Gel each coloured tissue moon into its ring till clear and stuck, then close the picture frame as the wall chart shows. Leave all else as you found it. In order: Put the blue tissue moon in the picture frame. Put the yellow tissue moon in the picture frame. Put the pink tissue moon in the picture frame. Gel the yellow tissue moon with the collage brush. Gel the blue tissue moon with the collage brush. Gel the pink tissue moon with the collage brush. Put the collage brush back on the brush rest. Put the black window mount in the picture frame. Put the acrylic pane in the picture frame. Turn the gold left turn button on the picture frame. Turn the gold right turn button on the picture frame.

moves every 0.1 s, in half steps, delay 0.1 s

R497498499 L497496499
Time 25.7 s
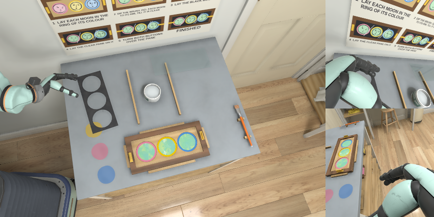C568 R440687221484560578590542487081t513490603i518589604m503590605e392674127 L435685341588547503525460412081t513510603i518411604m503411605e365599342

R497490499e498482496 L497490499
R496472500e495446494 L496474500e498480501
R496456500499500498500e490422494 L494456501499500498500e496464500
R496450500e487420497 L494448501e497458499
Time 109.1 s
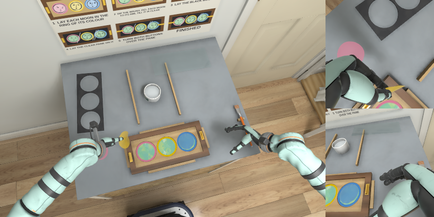C568 R570705300426563478506540592081t513490603i518589604m503590605e647675228 L473718303579550535555417493000t513467605i514456606m505463559e407677225

L595490493500516504500e548514548
L597490492502516504500e567540536
L599490493502516504500e600582517
L597492492500516504500e616588509
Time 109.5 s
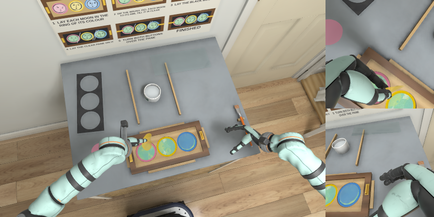C568 R570705300426563478506540592081t513490603i518589604m503590605e647675228 L498717302582553523557419484000t513467605i514456606m505463559e425687235

L594494491500516504500e609560513
L586500493502514504500e584526516
L572508493502510504500e560508517
L542520495501506502500
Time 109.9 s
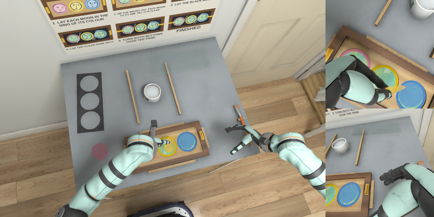C568 R570705300426563478506540592081t513490603i518589604m503590605e647675228 L517718300582556514557421478000t513467605i514456606m505463559e444695238

L514526497
L503514496
L498502496
hold
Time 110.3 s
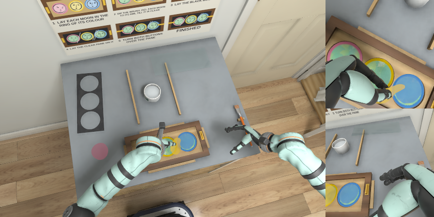C568 R570705299426563478506540592081t513490603i518589604m503590605e647675229 L519722300582556513557421478000t513467605i514456606m505463559e446697237

hold
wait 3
L496496497
hold
hold
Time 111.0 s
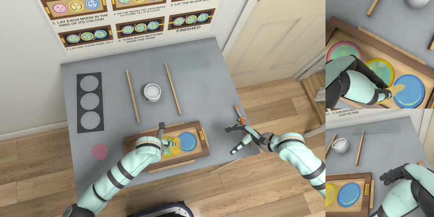C568 R570705300426563478506540592081t513490603i518589604m503590605e647675228 L519722300582556514557421478000t513467605i514456606m505463559e446697237

hold
L497508499500502500500
L496518500
L489518501
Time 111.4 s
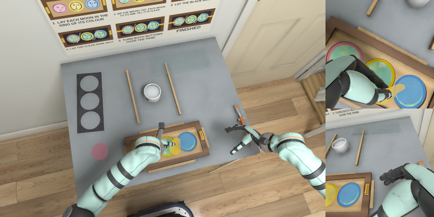C568 R570705300426563478506540592081t513490603i518589604m503590605e647675228 L519724300582556513557421477000t513467605i514456606m505463559e446697237

L481514503
L479512506
L479512506
L480512505
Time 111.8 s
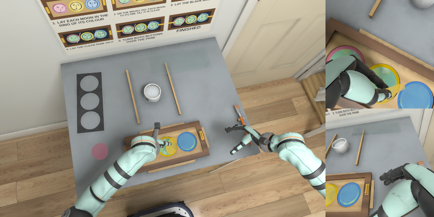C568 R570705300426563478506540592081t513490603i518589604m503590605e647675228 L514728302582556513557421477000t513467605i514456606m505463559e444698235

L482512504
L482514504
L486514503
L491506500
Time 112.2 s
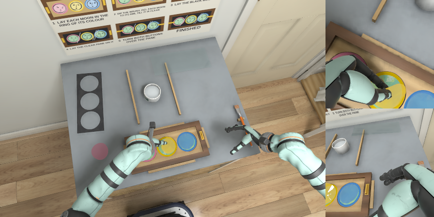C568 R570705300426563478506540592081t513490603i518589604m503590605e647675228 L511731303582556513557421477000t513467605i514456606m505463559e443699234

hold
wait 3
Li501505498
L501498497t499507501i499494501m500500501
L501496497t499528502i498472502m500500502
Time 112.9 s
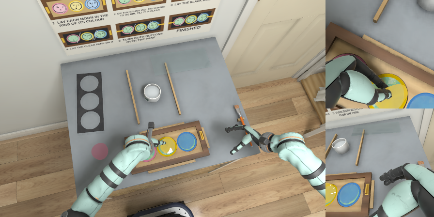C568 R570705300426563478506540592081t513490603i518589604m503590605e647675228 L511731303582556513557421477000t513467605i514455606m505463559e443699234

L498494496t500541499i499458499m500500503
L496492497t501535497i500464497
L497492499t500520496
L487494502i500480495
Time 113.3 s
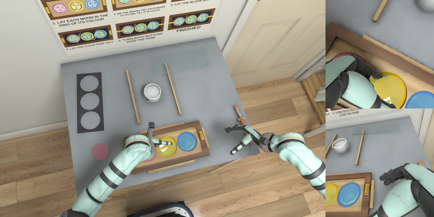C568 R570705299425563478506540592081t513490603i518589604m503590605e647675228 L511730303582555513557421477051t513507604i513425608m505463562e443698234

L480490505t500503499i500479493
L479482506i500479493
L479472506i499481493
L478458504i499484493
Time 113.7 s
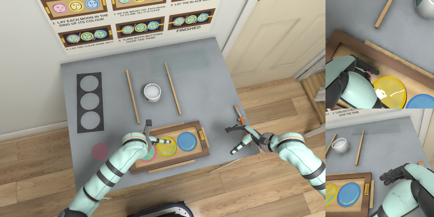C568 R570705300426563478506540592081t513490603i518589604m503590605e647675229 L508727304582556513557421477061t513510603i513409603m505463562e441697235

L480446505i500499500
L486454503i500507503
L489466501i500508504
hold
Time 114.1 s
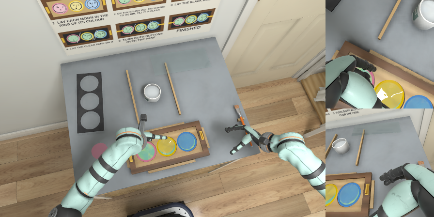C568 R570705300426563478506540592081t513490603i518589604m503590605e647675228 L504717306582556513557421477062t513510603i513408603m505463562e437692238

L497492499
hold
hold
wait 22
L498500496503496510500
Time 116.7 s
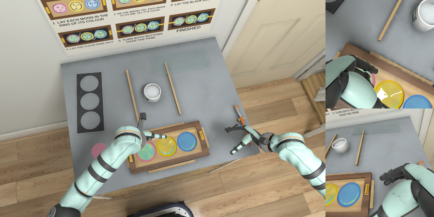C568 R570705300426563478506540592081t513490603i518589604m503590605e647675228 L504716306582556513557421477061t513510603i513411604m505463562e437692238

L499504494504494521500
L504506494507494528500e530506507
L504506496509492531500e593560476
L501508493507490532500e615572463
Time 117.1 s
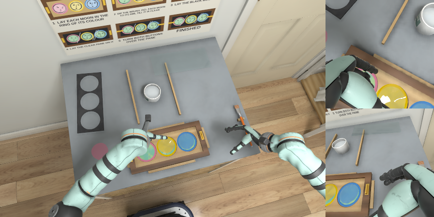C568 R570705300426563478506540592081t513490603i518589604m503590605e647675228 L504718305573566517568430477061t513510603i513411604m505463562e439692239

L500512491505488533500e598546469
L503510492507488532500e581526478
L503510492508488534500e569516481
L501510493508490534500e559510484
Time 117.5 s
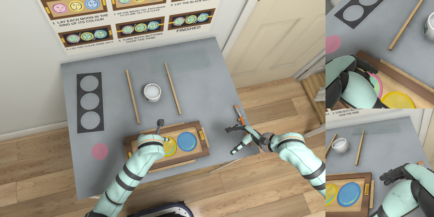C568 R570705299426563478506540592081t513490603i518589604m503590605e647675229 L504721305551581527586452480061t513510603i513411604m505463562e464704231

L501510493507490532500e550506488
L503510492507490532500e546504488
L504510494508490534500e544500489
L504508494507490532500e538498492
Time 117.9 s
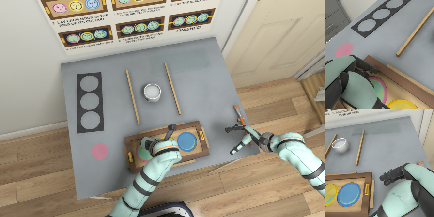C568 R570705300426563478506540592081t513490603i518589604m503590605e647675229 L503724304528590535596476485061t513510603i513411604m505463562e474705228

L502504495504494518500e522498496
L500500496501498506500
hold
hold
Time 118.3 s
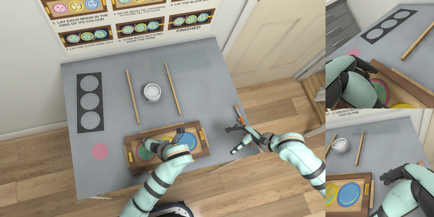C568 R570705300426563478506540592081t513490603i518589604m503590605e647675229 L504725303515592537599488488061t513510603i513411604m505463562e478705227

hold
hold
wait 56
L500500500504508504500
L500502504506516513500e466496517
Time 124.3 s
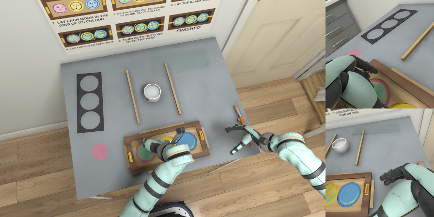C568 R570705300426563478506540592081t513490603i518589604m503590605e647675229 L504726304515591538599489488061t513510603i513411604m505463562e476705228

L502504508508520516500e455490527
L502506508509522518500e455486527
L502506508509524518500
L501506506509524518500
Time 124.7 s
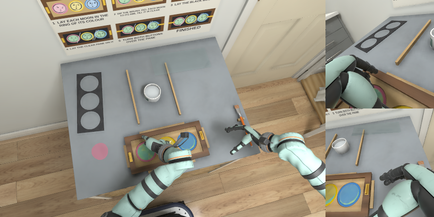C568 R570705300426563478506540592081t513490603i518589604m503590605e647675229 L504727306509590542596504472061t513510603i513411604m505463562e467703233

L501510506509522518500e480498505
L501512506507520514500e488502499
L501516502504514509500
L500520500502506504500
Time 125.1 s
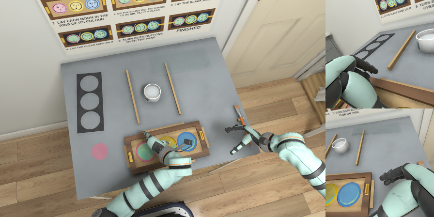C568 R570705299426563478506540592081t513490603i518589604m503590605e647675229 L504730308505589546589517458061t513510603i513411604m505463562e463703233

L499520498501502502500
L499518498
hold
L498500496
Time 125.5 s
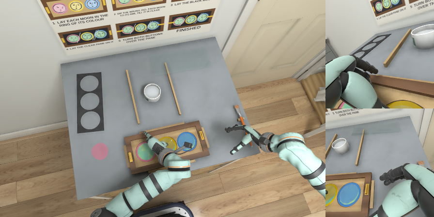C568 R570705300426563478506540592081t513490603i518589604m503590605e647675229 L505735308504588547588519456061t513510603i513411604m505463562e463703233

L499500494
L502500490
L504500489t497501500
L504498489
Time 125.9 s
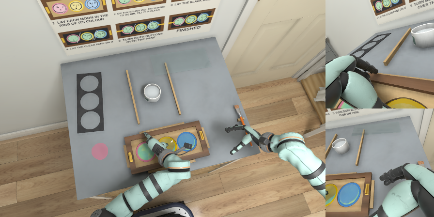C568 R570705300426563478506540592081t513490603i518589604m503590605e647675229 L505735307504588546588519456060t515509604i513411604m505463562e463703232

Lt496502499
Lt496502499
L498488496
L496474496t496503499
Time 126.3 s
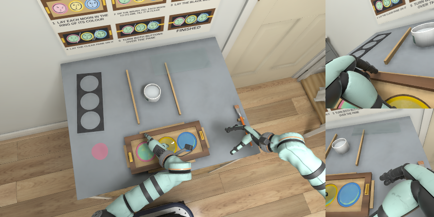C568 R570705300426563478506540592081t513490603i518589604m503590605e647675229 L505735306504588546588519456060t514509604i513411604m505463562e464704232

L488464495t499501500e492498502
L481460494t501500500e487500500
L481466494e490502498
L488474495e495500498
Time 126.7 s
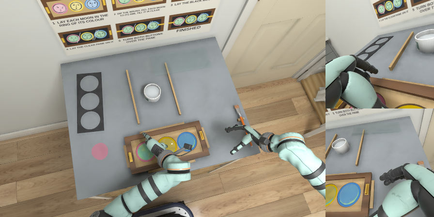C568 R570705299426563478506540592081t513490603i518589604m503590605e647675229 L503728305504589546588519456061t512511603i513411604m505463562e461704231

L494484496t501500500
hold
hold
hold
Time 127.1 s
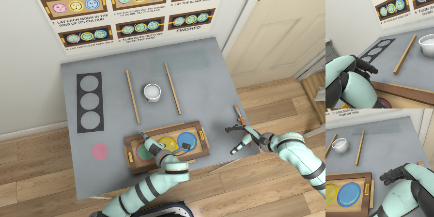C568 R570705300426563478506540592081t513490603i518589604m503590605e647675229 L502725305504589546588519456061t513511603i513411604m505463562e461704231

hold
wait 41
L482496495500496500500
L462494492500492500500
L445494487502488499500e485518474
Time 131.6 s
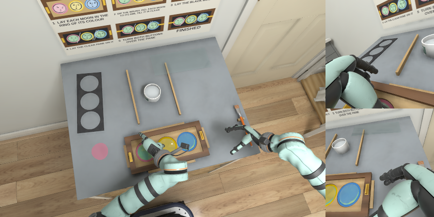C568 R570705300426563478506540592081t513490603i518589604m503590605e647675229 L498725304503589546589519459061t513511603i513411604m505463562e459705229

L429492484500484500500e481522467
L418492483500482500500e476518470
L413494483500480500500e471514472
L412496481497478499500e471510474
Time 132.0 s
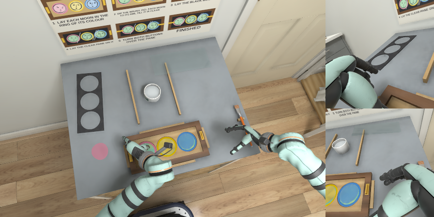C568 R570705299426563478506540592081t513490603i518589604m503590605e647675229 L480724301497589546594518471061t513511603i513411604m505463562e453710222

L413500483496478497500e474510475
L411506484496476496500e477508476
L413512483493476495500e480506478
L413514483490476494500e482504482
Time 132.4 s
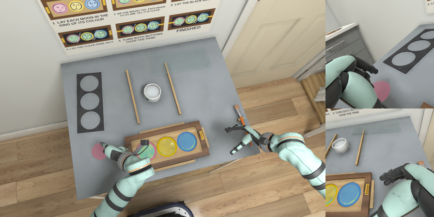C568 R570705300426563478506540592081t513490603i518589604m503590605e647675228 L461726297493591542598513487061t513511603i513411604m505463562e448712216

L413516483489476492500
L421516486491478491500e499506485
L433514486491480491500
L450510489493486495500
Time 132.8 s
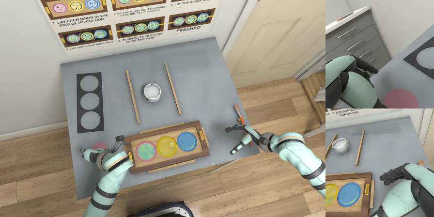C568 R570705300426563478506540592081t513490603i518589604m503590605e647675228 L443730294494594533600505503061t513511603i513411604m505463562e446713213

L467506492495490498500
L481502494
L494498496
hold
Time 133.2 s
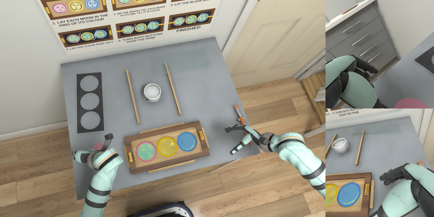C568 R570705300426563478506540592081t513490603i518589604m503590605e647675228 L439731293493595530600505507061t513511603i513411604m505463562e446713213

hold
hold
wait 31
L493510504496500500500
L489520510492498502500
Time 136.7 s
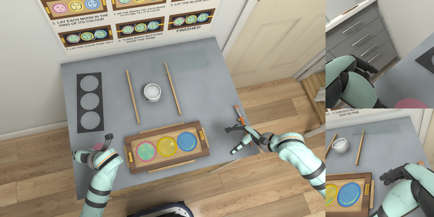C568 R570705299426563478506540592081t513490603i518589604m503590605e647675228 L439731293493595530600505507061t513511603i513411604m505463562e446713213

L491520509
L496520504498500501500
L496518500498500501500
L496514497
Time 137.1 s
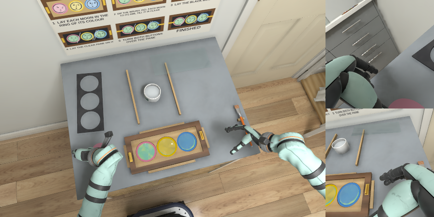C568 R570705300426563478506540592081t513490603i518589604m503590605e647675228 L437737295491596526599507508061t513511603i513411604m505463562e445712215

L486508494e499504494
L475502490
L468502489t499498501
L463500489t498496501
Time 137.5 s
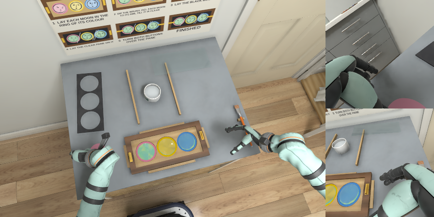C568 R570705299425563478506540592081t513490603i518589604m503590605e647675229 L433738294492596526599506508064t514514602i513411604m505463562e443712213

L460500486
L460500486t498494502
L460500486t498494502
L462500486t498494502e470492488
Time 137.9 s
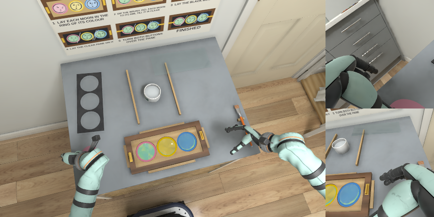C568 R570705299426563478506540592081t513490603i518589604m503590605e647675229 L425738292492596526599506508063t514513602i513411604m505463562e439712210

L462500486t497494502
L460502486
L465502488
L471502490t497494502
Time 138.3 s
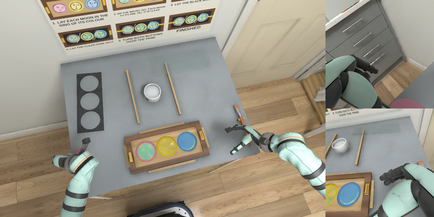C568 R570705299426563478506540592081t513490603i518589604m503590605e647675229 L417738290492596526599506508063t513512603i513411604m505463562e433710207

L481502494
L491500496t497493502
L496492497t498493502
L498484496
